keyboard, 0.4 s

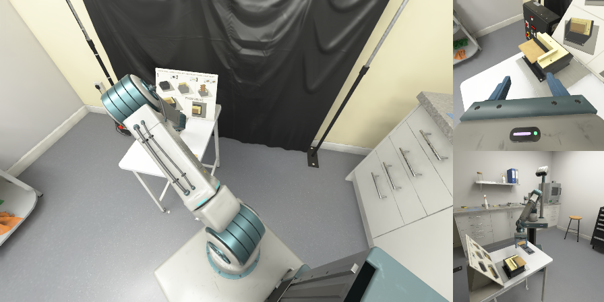R -340 646 695, -59 62 52, 66 0 75, 76. Base. Camera 761, 0 77 64, 100 0 0

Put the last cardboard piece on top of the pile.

> d41 f9 s47 k1 e16
